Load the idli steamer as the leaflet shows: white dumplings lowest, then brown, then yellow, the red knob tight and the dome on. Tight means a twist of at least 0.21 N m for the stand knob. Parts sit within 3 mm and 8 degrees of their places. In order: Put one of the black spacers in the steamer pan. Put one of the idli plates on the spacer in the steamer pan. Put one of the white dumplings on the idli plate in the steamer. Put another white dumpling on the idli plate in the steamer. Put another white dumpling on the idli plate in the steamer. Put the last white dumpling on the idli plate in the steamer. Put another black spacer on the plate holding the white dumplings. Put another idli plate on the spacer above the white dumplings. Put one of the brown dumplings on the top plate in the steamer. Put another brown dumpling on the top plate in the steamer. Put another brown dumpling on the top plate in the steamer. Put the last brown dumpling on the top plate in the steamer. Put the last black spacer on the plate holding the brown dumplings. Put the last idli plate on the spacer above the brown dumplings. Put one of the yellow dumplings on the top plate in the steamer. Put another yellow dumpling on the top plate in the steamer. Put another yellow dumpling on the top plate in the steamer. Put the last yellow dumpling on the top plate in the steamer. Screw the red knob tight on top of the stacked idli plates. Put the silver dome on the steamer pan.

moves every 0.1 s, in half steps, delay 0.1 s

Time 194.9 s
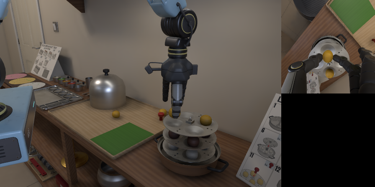C520 R525575428500600501508499600029t500472675i530601674m500524677r470602673e456422386

hold
R500510500
R500522500
R500532500
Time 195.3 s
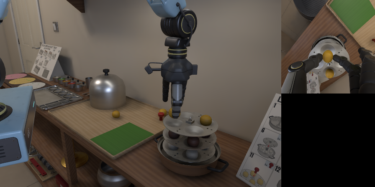C520 R525575428500600500508500600029t500472675i530601674m500524677r470602673e457422386

R500534498
R500526498
R500516498
R500508500
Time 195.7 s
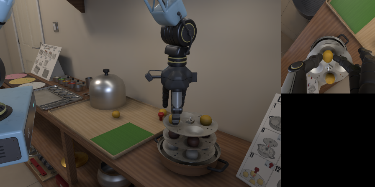C520 R525582428500600500509500600029t500472675i530601674m500524677r470602673e461424388

hold
hold
hold
R498498500t500503499m500496499r500499500
Rt500501500m500499500
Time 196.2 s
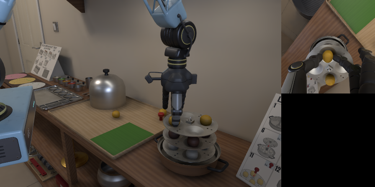C520 R525583428500600500508500600029t500472675i530601674m500524677r470601673e461425388

R500498500t500499500m500501500r500501500
hold
Rt500499500m500501500
R500496500t500498500
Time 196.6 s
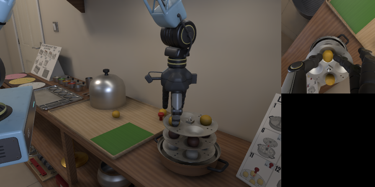C520 R525582428500600500508500600032t500471675i530601674m500526678r470602673e461425388

R500484500t500496500m500503500
R497468503t500493500i500508495m500507500r500507495
R482454521500510500500t500491500i500516490m500510500r500512492
R467452545500520500500i500516489m500509500r500514490
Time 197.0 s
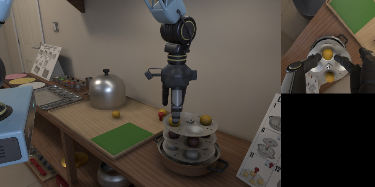C520 R524578428500600500509499600041t500466676i530605671m500530678r470606671e459423387

R451482571500530500500i500514490r500514489
R440516586500534500500i500509493r500511492
R433538592500538502500i500506495r500507494
R433540592500540500500
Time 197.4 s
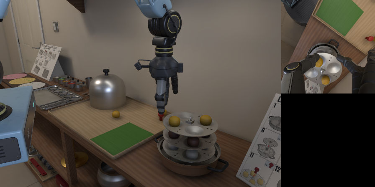C520 R514577442501600500530499596054t500461676i530622659m500537678r470622659e453421394

R433540592500540500500i500502498r500502499
R435540591500538500500
R435540591500538500500
R433540592502538500500
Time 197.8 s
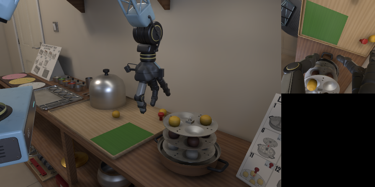C520 R501585461500600500555500584054t500460676i530624657m500538678r470625657e452423408

R433540592502538500500
R433542592500538500500
R433540592500538500500
R433540592502540500500
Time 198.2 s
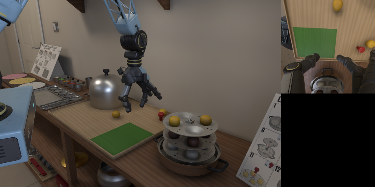C520 R486594482500600499578501563054t500460676i530624657m500538678r470625657e447430429

R435540591502540500500
R435540591502538500500
R435540591500538500500
R435540589500536500500
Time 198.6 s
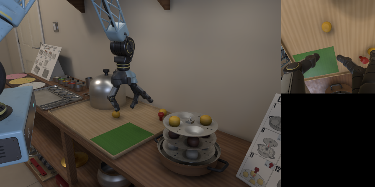C520 R475601498500600500591500542054t500460676i530625657m500538678r470625657e442434442

R443534579502534500500
R452528565501528498500
R467518545501518498500
R480512527502510500500
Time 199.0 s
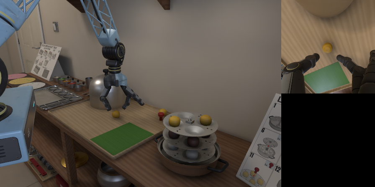C520 R463608513500600499598500520054t500460676i530625657m500538678r470625657e432443458

R493506512502506500500
R497502503
hold
hold
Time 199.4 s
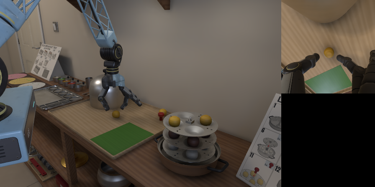C520 R462609515500600500598500517054t500460676i530625657m500538678r470625657e431444459

hold
hold
R502508501t500501500m500499500
R505520503t500504500m500496500
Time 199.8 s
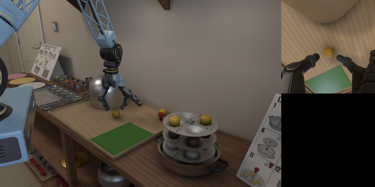C520 R462609515500600500598500517054t500460676i530625657m500538678r470625657e431443459

R507530503
R504532501t500504500m500496500
R502526500t500504500m500496500
R500516500t500504500m500496500
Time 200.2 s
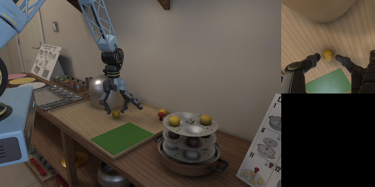C520 R463615516500600500598500517046t500464676i530625657m500533678r470625657e433447461

Rt500504500m500496500
Rt500504500m500496500
Rt500504500m500496500
Rt500504500m500496500
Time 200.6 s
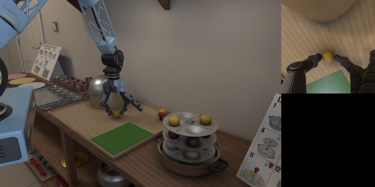C520 R463616516500600500598500517036t500469676i530625657m500528678r470625657e434448463

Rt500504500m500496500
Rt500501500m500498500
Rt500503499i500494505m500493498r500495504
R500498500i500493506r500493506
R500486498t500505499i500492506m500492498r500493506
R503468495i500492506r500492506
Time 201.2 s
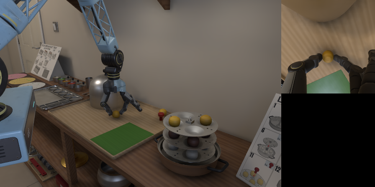C520 R463616516500600500598500517032t500471676i530620661m500526678r470621660e433448462

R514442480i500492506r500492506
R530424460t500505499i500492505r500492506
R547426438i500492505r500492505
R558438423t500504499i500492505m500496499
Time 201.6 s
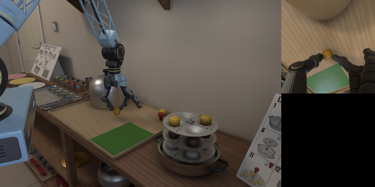C520 R465606512501600500598499518025t500473675i530610668m500522677r470611668e433441456

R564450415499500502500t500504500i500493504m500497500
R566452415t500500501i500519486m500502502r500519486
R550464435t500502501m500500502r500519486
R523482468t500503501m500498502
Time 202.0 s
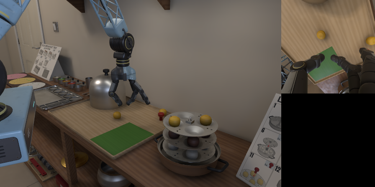C520 R478595496500600501598500518018t500477675i530607670m500518677r470611668e437432441

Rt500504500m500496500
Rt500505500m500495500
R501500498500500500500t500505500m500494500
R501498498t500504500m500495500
